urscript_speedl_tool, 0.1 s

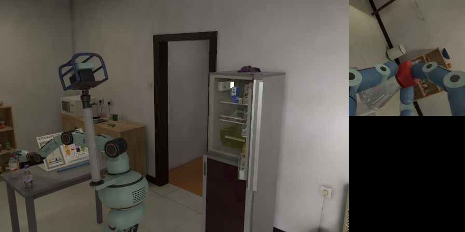R -1269 791 2169, -97 8 24, 17 -50 85, 22, tips 0 -21 146, 13 7 146, -19 10 146. Base. Camera 1761, 0 21 98, 100 0 0

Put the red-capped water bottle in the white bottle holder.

speedl(in_tool([0.049, 0.029, -0.005, 0.00, 0.00, 0.00]), a=5)
rq_move(244)
set_thumb([0.000, 0.023, -0.010])
set_index([-0.026, -0.013, -0.014])
set_middle([0.031, -0.005, -0.011])
set_base([0.000, 0.000, 0.00])
